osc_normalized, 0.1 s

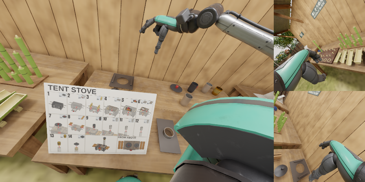R 479 -442 413, 46 1 -89, 89 0 46, 96, tips 16 -13 123, 24 106 124, 6 106 126, -10 40 66, -21 39 59. L 481 436 426, 47 -1 -88, -88 0 -47, 47, tips 15 -16 124, 24 -77 125, 6 -77 126, -10 -40 66, -22 -39 59. Base. Head -43 32. Camera 175 -62 533, 47 -58 -66, -66 -73 17

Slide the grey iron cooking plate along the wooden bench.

[0.065, -0.019, -0.088, 0.000, 0.014, -0.028, -0.68, 0.002, 0.025, 0.004, 0.000, -0.027, 0.002, 0.000, -0.023, 0.002, 0.000, 0.000, 0.000, 0.000, 0.000, 0.000, 0.000, 0.000, 0.000, 0.000, 0.000, 0.000, 0.03, 0.000, 0.000, 0.000, 0.000, 0.000, 0.000, 0.000, 0.000, 0.000, 0.000, 0.000, 0.000, 0.000, 0.000, 0.000, 0.000, 0.000, 0.000, 0.000, 0.000]
